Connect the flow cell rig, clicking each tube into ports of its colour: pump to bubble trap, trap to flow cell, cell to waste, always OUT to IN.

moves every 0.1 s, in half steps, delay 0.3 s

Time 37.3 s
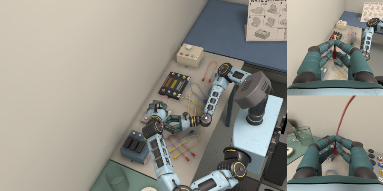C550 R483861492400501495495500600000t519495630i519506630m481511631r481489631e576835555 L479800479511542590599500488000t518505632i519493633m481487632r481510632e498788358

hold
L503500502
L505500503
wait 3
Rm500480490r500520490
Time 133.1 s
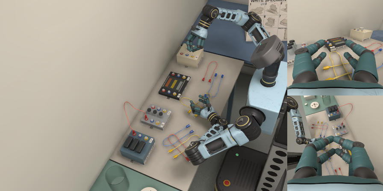C550 R525797569449571451431500573000t519491629i519504626m481506628r481494627e615799616 L529875539445500584584500555048t519532631i519468631m481468631r481532631e520844435

Rt500526483i500466471m500467470r500533471
Rt500524483i500468471m500467468r500533468
Rt500518489i500476481m500473478r500527478
Rt500512493i500483488m500480486r500519486
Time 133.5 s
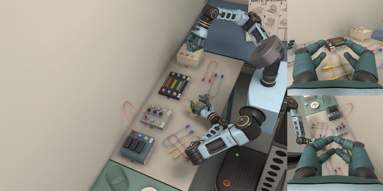C550 R525797569449571451431500573000t519492627i519503626m481505627r481495627e615799616 L529875539445500584584500555048t519532631i519468631m481468631r481532631e520844435

Rt500506497i500491495m500487493r500512493
Rt500499501i500500501m500496499r500504499
Rt500495503i500507504m500503503r500497503
Rm500502502
Ri500505502
Rt500513494i500483490m500481489r500519489
Rt500525484i500467474m500466473r500535473
Rt500527481i500465468m500463465r500537465
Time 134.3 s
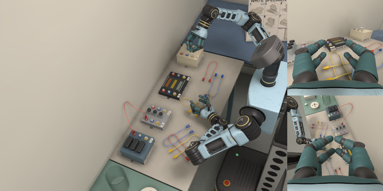C550 R525797569449571451431500573003t519488630i519507628m481508629r481492629e615799616 L529875539445500584584500555048t519532631i519468631m481468631r481532631e520844435

Rt500519488i500474479m500470475r500530475
Rt500513493i500481487m500477484r500523484
Rt500507497i500489494m500485491r500515491
Rt500501500i500498499m500494497r500506497
Rt500495503i500507504m500503502r500497502
Ri500507503
Rt500497501i500505502
Rt500513494i500483490m500482489r500518489
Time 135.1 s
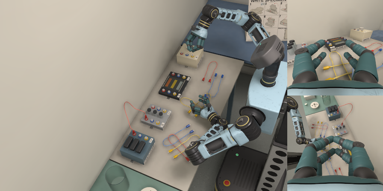C550 R525797569449571451431500573000t519491628i519503626m481506627r481495628e615799616 L529875539445500584584500555048t519532631i519468631m481468631r481532631e520844435

Rt500525484i500467474m500467473r500533473
Rt500527481i500465468m500464465r500536465
Rt500519487i500474478m500471475r500529475
Rt500513493i500481487m500478484r500522484
